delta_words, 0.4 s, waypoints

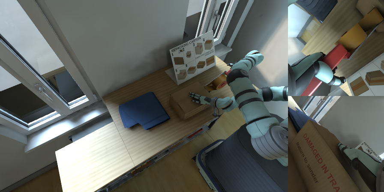R 314 909 526, -25 94 22, -70 -33 64, 25, tips 47 87 62, 22 120 82, 3 129 85. L 559 806 755, -38 49 78, -39 -85 35, 0, tips 13 -17 105, 16 -29 70, 5 -25 66. Base. Camera 983, -6 83 55, 100 7 0

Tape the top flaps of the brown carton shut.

R right 2 down 10 near 1 tipnear 2 tipright 2 close 15t500500500i500487511m499482516 L left 9 up 44 near 4 tipaway 9 cw 1 tipright 18t508498500i500502495m500499495 B500500500
